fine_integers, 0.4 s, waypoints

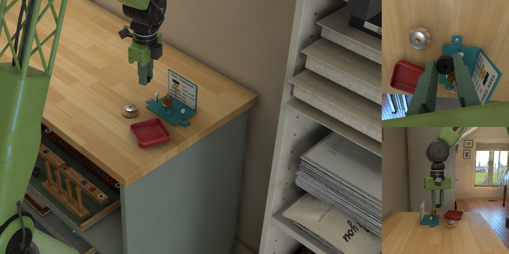R 675 14 89, 0 0 -100, 99 12 0, 24. Camera -538 -833 1130, 67 39 -63, 52 -86 3
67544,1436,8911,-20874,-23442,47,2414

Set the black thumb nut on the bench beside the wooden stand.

66815,7082,7312,-25223,-18670,-27,1441
